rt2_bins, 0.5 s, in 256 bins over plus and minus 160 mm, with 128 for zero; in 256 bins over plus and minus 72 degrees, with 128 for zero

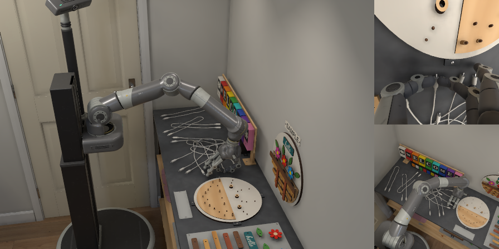R 666 -221 859, -19 3 -98, -98 -2 19, 3, tips 0 -15 158, 30 95 176, 0 11 160, -30 95 176. Base. Camera 215 -1890 2144, 13 85 -50, 99 -16 -1

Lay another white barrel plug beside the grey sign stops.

0 129 129 128 128 128 128 229 128 117 131 128 131 126 128 145 134 128 133 125 128 128 128
